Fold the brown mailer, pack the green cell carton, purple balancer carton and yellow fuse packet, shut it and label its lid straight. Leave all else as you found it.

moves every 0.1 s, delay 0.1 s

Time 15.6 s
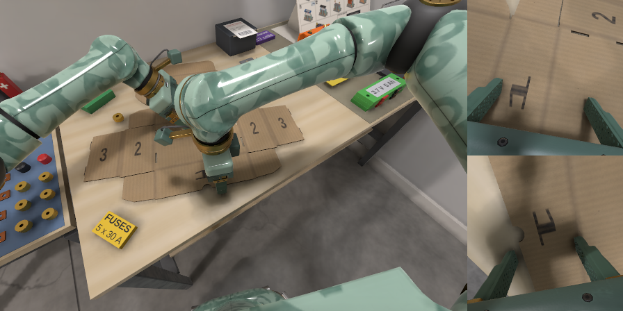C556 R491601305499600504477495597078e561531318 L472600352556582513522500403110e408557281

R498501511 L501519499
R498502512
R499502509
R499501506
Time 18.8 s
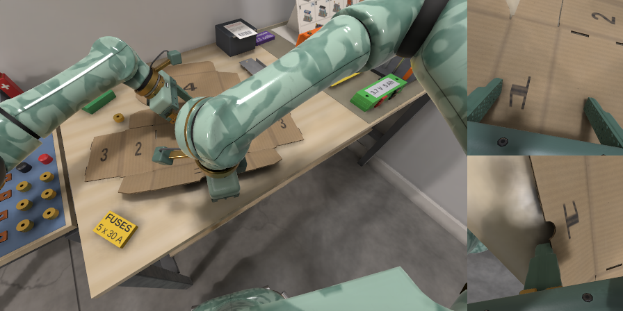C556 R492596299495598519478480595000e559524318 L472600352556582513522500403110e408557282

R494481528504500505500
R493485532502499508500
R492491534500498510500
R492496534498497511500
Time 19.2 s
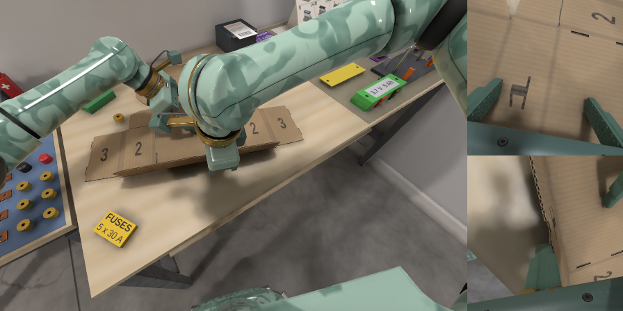C556 R489588311485596522478475594000e567524317 L472600352556582513522500403110e408557282

R493501533495497511500
R493506533492498510500
R494513531490499506500
R495516527491500503500
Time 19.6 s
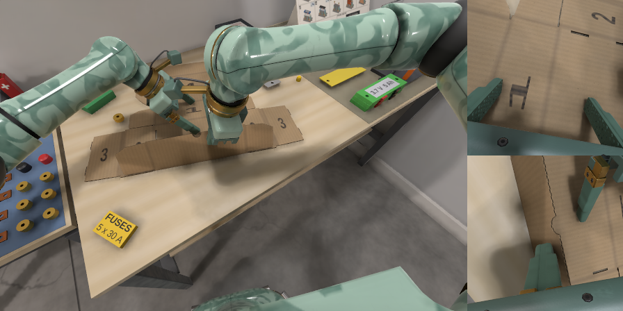C556 R486590323471595510477484596000e574534317 L472600352556582513522500403110e408557281

R497511518495500501500
R499504509500500500500
R501496499506501499500
R504489488510501499500 L501519499
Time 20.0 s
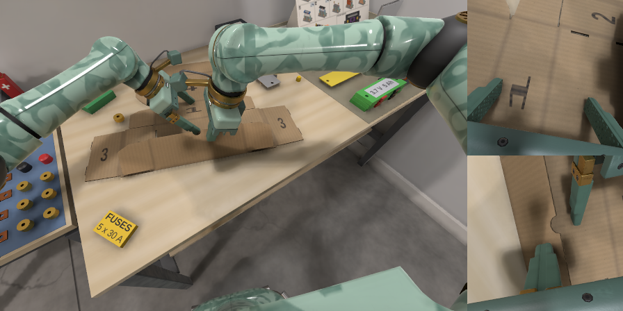C556 R486591325471595507477486596000e574536317 L472600352556582513522500403110e408557282

R506489479511502496500
R509494475510502492500
R520502474506502488500
R534508476501503487500
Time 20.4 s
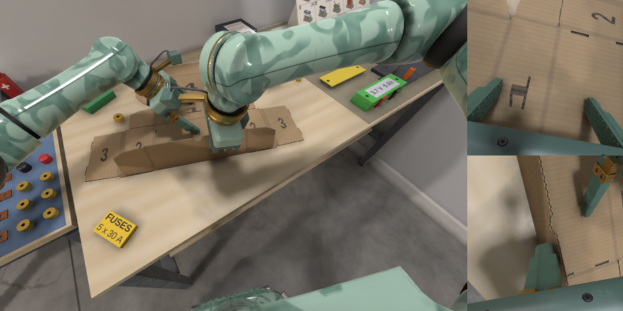C556 R491588314482596521478475594000e572526317 L472600352556582513522500403110e408557282

R543514482498503488500e513494497
R546518489496502490500e524504496
R546521497495501494500
R542521503496500497500
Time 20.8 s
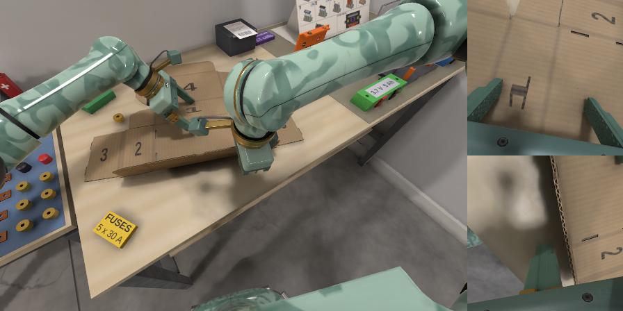C556 R510595308495598518478482596000e582527315 L472600352556582513522500403110e408557281

R526514503
R509506501499500499500
hold
R500501502
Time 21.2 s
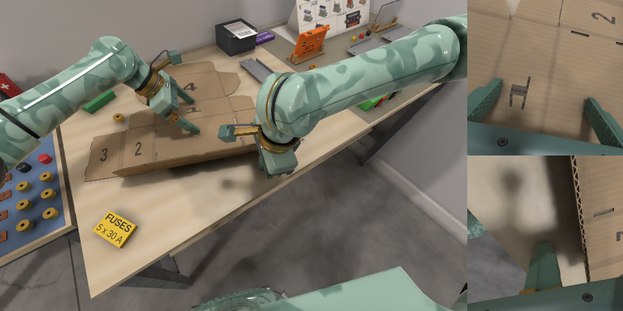C556 R517598308496599516478483596000e589530313 L472600352556582513522500403110e408557281

R501501505
R505501519506500501500
R509502534511501502500
R506502541508501502500
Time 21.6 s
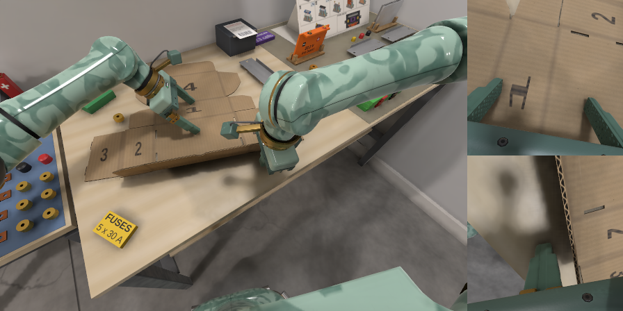C556 R519598316495597524479475595000e592531311 L472600352556582513522500403110e408557281

R499501540502501501500
R488501536496504500500
R478501530492507500500
R472501520489509501500
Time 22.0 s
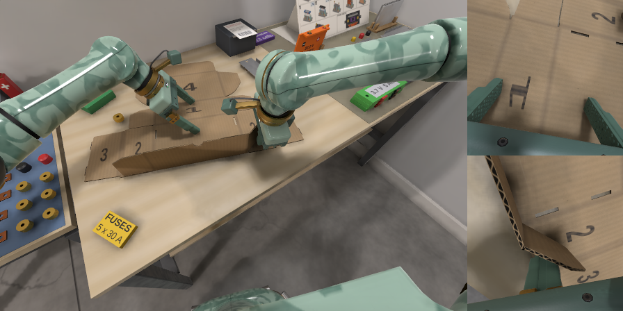C556 R514598331496598520484479596000e588532313 L472600352556582513522500403110e408557281

R470501509487510503500
R469501500486510504500
R470501491486510505500
R474501479489512506500
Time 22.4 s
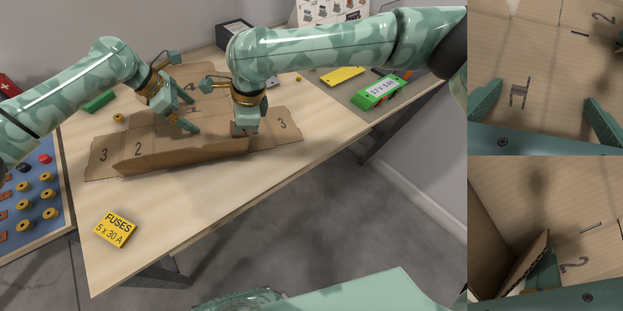C556 R501598331492600501500499600000e576533317 L472600352556582513522500403110e408557281

R480501473494512505500
R488500482497507503500
R496500496499504501500
R504500509500507496500
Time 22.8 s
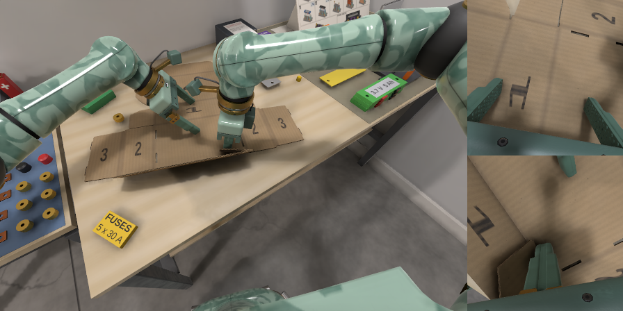C556 R496598323487599497512505599000e574533317 L472600352556582513522500403110e408557281

R510500518501512492500
R513499521501515491500
R516497519501517492500
R519496517500518495500
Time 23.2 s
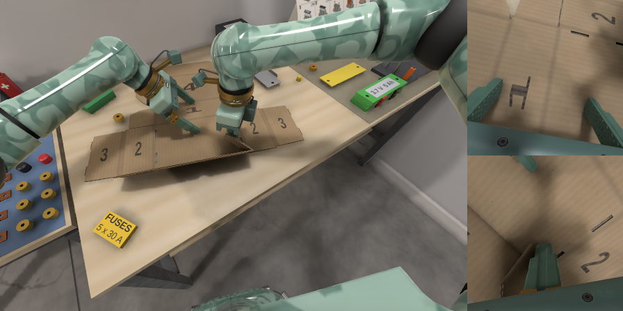C556 R501597330499600499533501594000e571528317 L472600352556582513522500403110e408557281

R521496516500518498510
R517496516500518500508
R513497517499519500505
R508497519499519500500
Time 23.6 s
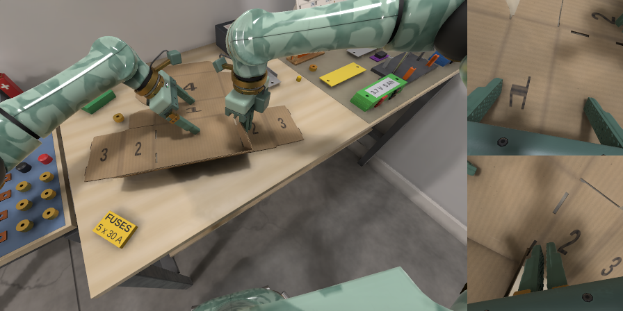C556 R508595337500600499558501581006e576525316 L472600352556582513522500403110e408557281

R505497521500519501519
R503498521500518501500
R502498522499518501527
R500498524499518501500
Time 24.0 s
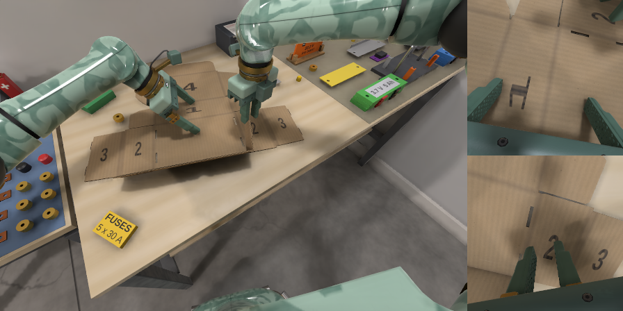C556 R510593345498600499579503561038e575524316 L472600352556582513522500403110e408557281

R499499527499519501520
R497500530499519501500
R495501533499518501519
R493506534500517502500
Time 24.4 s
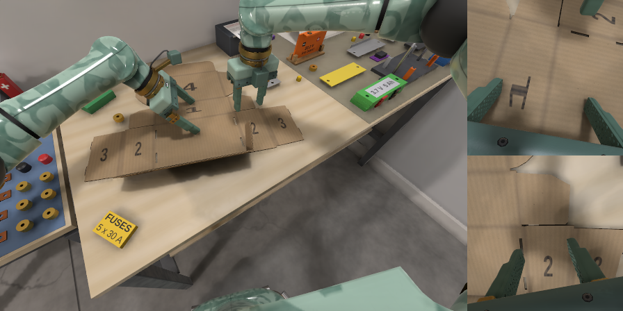C556 R509592358496600497593505537077e569525317 L472600352556582513522500403110e408557281

R493511531500516502500
R495517520500510501500
R497521508
R498519502
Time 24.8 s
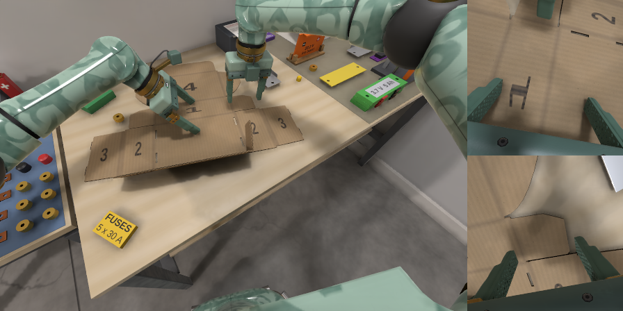C556 R507598366493600498597507522077e562531318 L472600352556582513522500403110e408557281

R499514501
R499508501
hold
hold
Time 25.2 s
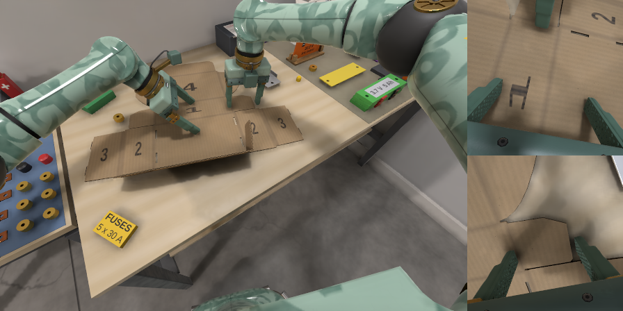C555 R507601366494600499597506522077e561532319 L472600352556582513522500403110e408557282

R497504502
R494502502
R492502502
R493502501
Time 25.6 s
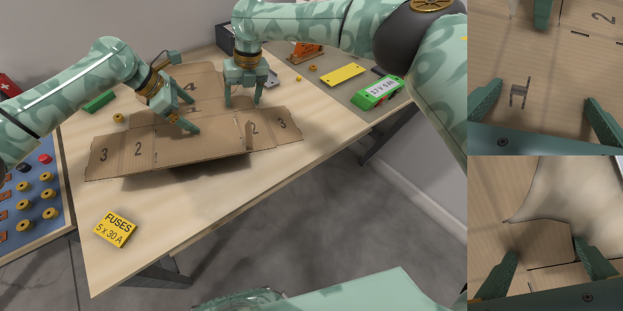C556 R505601366495600499597506522078e560532318 L472600352556582513522500403110e408557281

hold
hold
R496499501
R496497501
R496494501
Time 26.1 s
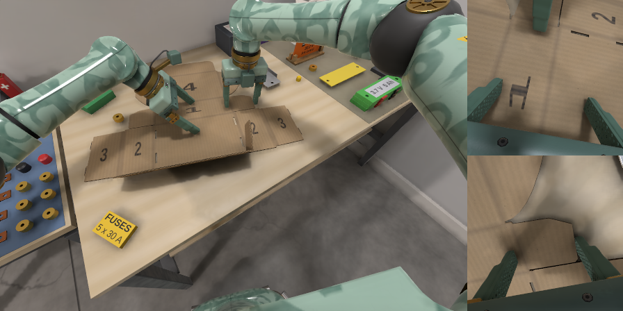C556 R505600366495600499597505522078e559532318 L472600352556582513522500403110e408557281

R496492501
R494490501
R493488500e497490499
R491487500
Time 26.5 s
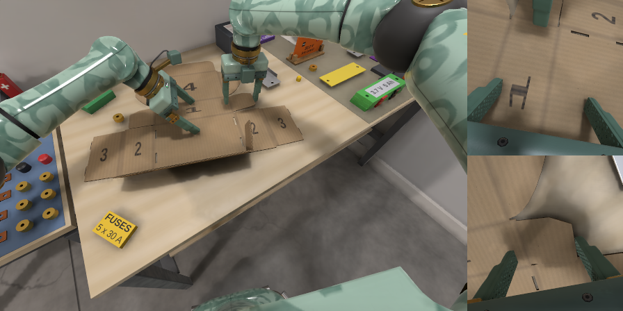C556 R504596366495600498597506522078e559529318 L472600352556582513522500403110e408557281

R489486500
R486487499
R486489499
R489494499
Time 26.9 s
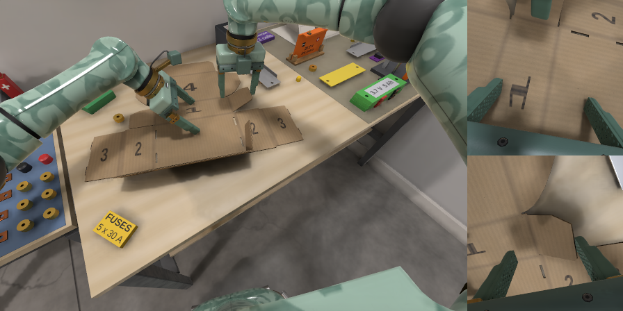C556 R501590366495600499598505522078e556526318 L472600352556582513522500403110e408557282

hold
R496503501
hold
R496503501
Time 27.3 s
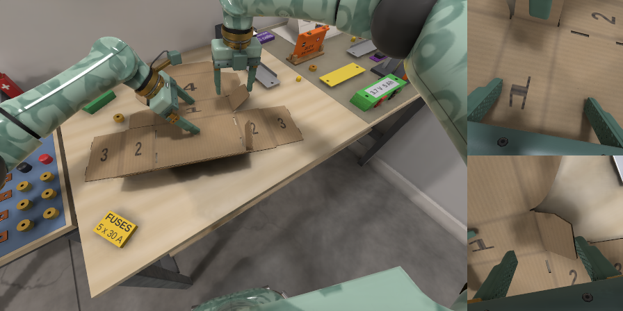C556 R500588365495600499597505522078e555526318 L472600352556582513522500403110e408557282

R491498500499499505500
R485493499498499509483
R484493499497500511500
R485495499497500511465
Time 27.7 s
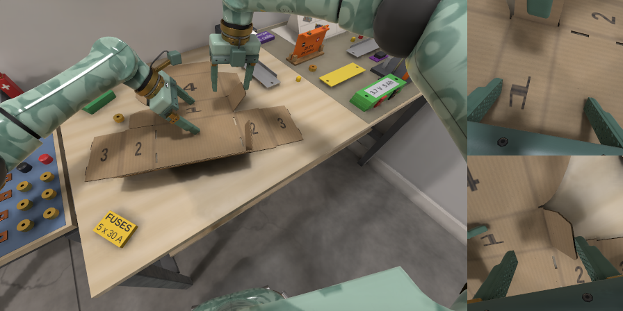C555 R496585365486599497597514521078e556525318 L472600352556582513522500403110e408557282

R485499499497499512500
R484503499497499513460
R484510499497499511471
R484514499498500509500
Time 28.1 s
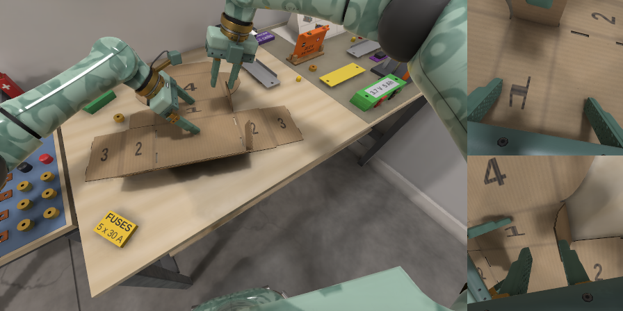C556 R490583363471595493593530521030e559528318 L472600352556582513522500403110e408557282

R484520498
R483522498
R486521498
R492520499
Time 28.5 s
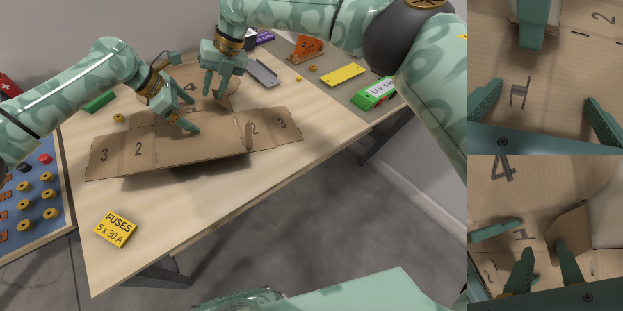C556 R483591362467594492592534521031e556533318 L472600352556582513522500403110e408557281

R496516501
R498512501
R499507501
hold
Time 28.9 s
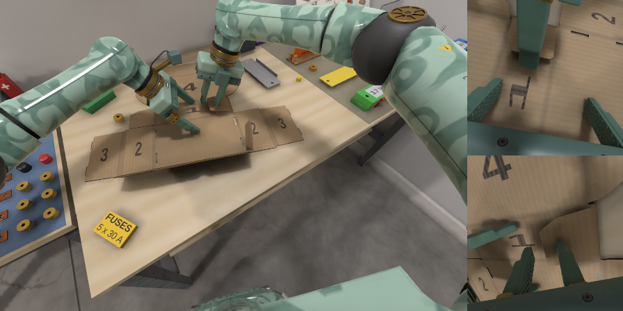C556 R482596361466594493592534521030e554536318 L472600352556582513522500403110e408557281

R500502502
hold
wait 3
R500502502
R500503503
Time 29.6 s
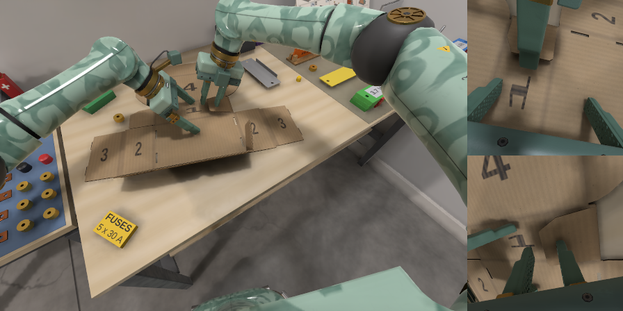C556 R482596361466594493592534521031e554536318 L472600352556582513522500403110e408557281

hold
R500503503
hold
hold
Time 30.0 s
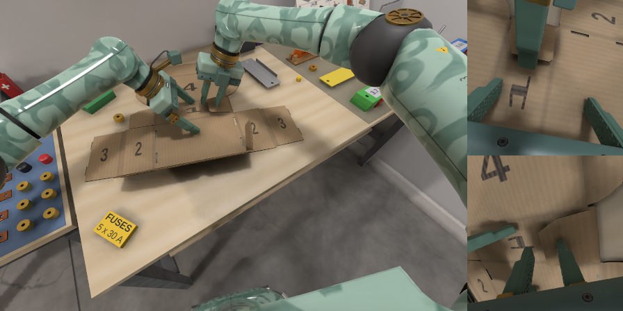C556 R482597362466594493592534521031e554537318 L472600352556582513522500403110e408557281

R508488503500499497500e502487500
R517477505501499493500e504477500
R521479507502500489500
R521489507503500485500
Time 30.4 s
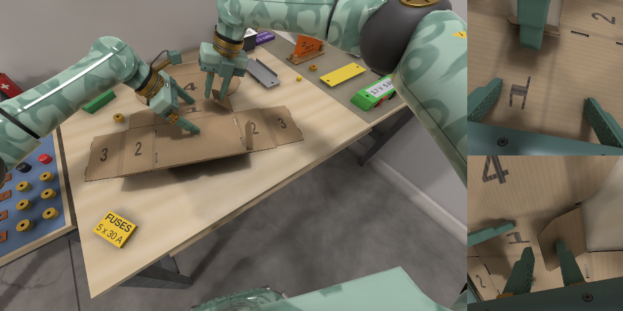C556 R488589363476597494594525522031e555529318 L472600352556582513522500403110e408557281

R521495507504500484500
R521499504503500485500 L500517499
R517502490502500489500 L498505499
R511505475501500494507 L495491497499500503483
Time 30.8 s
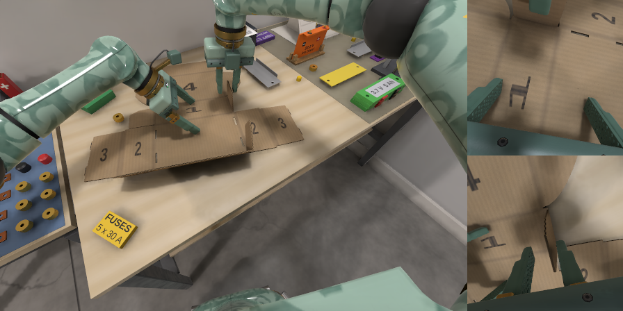C556 R497588362496600499597504522031e554524317 L472600351555582513522500402110e408556281

R504507466501500497500 L490476488499500506500
R495509462500500498533 L486465477498500509469
R482513465 L482469467497500513500
R473519471499500500520 L479474460496501517467
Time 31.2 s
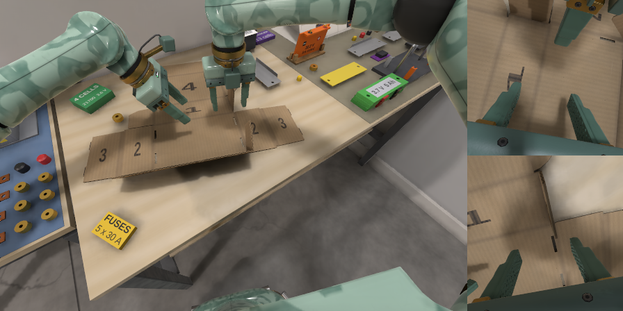C556 R494592347499600500598501522065e558521316 L466588343544589511523501403062e400547278

R475521479 L478475457495501518500
R482519486e482507500 L479476455495500518481e485460490
R490515493500500500500 L482482452495500517500
R496512497 L484488449495500515495
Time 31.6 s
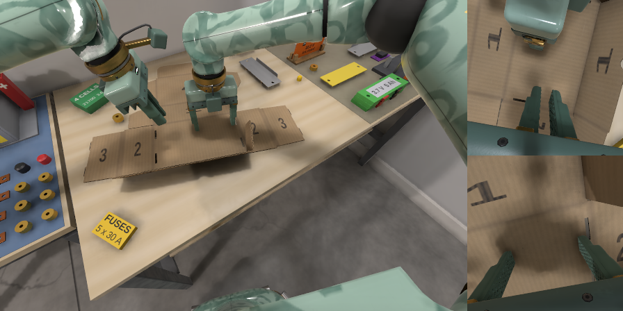C556 R486600341500600499598500522086e551524316 L458578323520598506523501403013e392531273

R499511499 L486495447496500512500
R500512500 L489500446497500510494
R500513500 L490503446496500509500
L491504451496500508500
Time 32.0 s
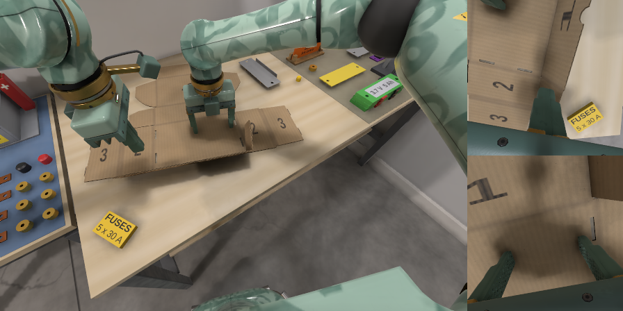C556 R486601341500600500598500522086e551525317 L453577301504600502523501403000e386523267

L494503470497501505500
L497501489
L499501499499500501500
hold
